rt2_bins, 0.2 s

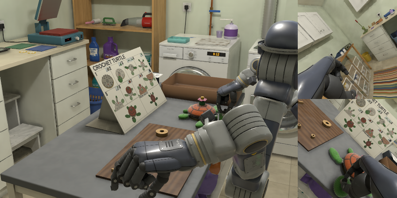R 408 -168 55, 5 3 -100, 90 43 6, 2, tips 15 35 123, 16 59 124, 6 44 65, -10 41 57, -22 41 52. L 179 679 225, 36 34 -87, -64 -59 -50, 27, tips 15 -18 124, 15 -76 125, 7 -44 74, -10 -40 66, -21 -39 60. Base. Camera -176 1064 597, 59 -73 -35, -78 -63 0

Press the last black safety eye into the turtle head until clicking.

0 128 128 128 128 128 128 255 128 128 128 128 128 128 128 129 127 128 128 128 128 128 128 128 128 128 128 128 128 183 128 128 128 128 128 128 128 128 128 128 128 128 128 128 128 128 128 128
